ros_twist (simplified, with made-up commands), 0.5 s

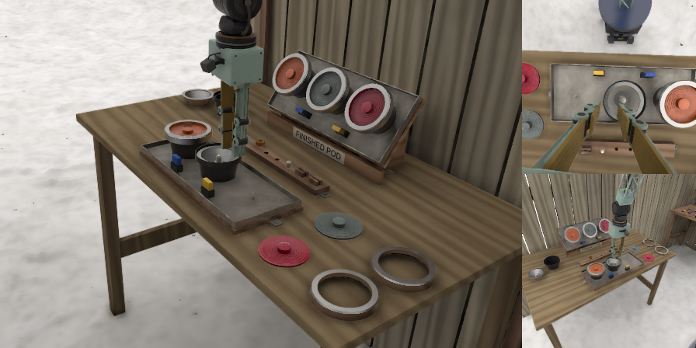R 801 -120 115, 0 0 -100, 10 99 0, 43. Base. Camera 106 -1147 679, 54 70 -46, 81 -59 5

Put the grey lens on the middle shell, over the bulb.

twist: {linear: {x: 0.073, y: -0.213, z: -0.013}, angular: {x: 0.00, y: 0.00, z: 0.00}}
gripper: {position: 0.043}
cmd_vel: {linear: {x: 0.000, y: 0.000}, angular: {z: 0.000}}
